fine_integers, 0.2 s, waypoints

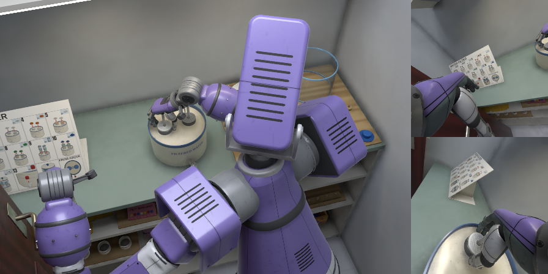R 558 -36 151, 2 1 -100, 84 54 2, 54, tips 14 11 124, 24 81 125, 7 80 125, -10 41 58. L 392 376 312, 0 0 -100, -100 0 0, 96, tips 15 12 123, 21 -106 124, 4 -106 125, -13 -107 122. Base. Camera -337 417 1307, 51 -36 -78, -61 -80 -3
55766,-3620,15053,14965,27457,235,5420,1449,1132,12422,2407,8084,12543,659,8021,12514,-1004,4136,5846,39222,37593,31173,22214,-22213,-3,9600,1503,1198,12309,2111,-10565,12424,400,-10618,12530,-1256,-10691,12154,0,0,0

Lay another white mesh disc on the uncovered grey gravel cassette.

55766,-3614,16485,14966,27453,242,5604,1459,1121,12419,2406,8193,12543,658,8256,12514,-1005,3992,6451,39217,37601,31164,22215,-22212,-11,9600,1503,1198,12309,2111,-10565,12424,400,-10618,12530,-1256,-10691,12154,1,2,0
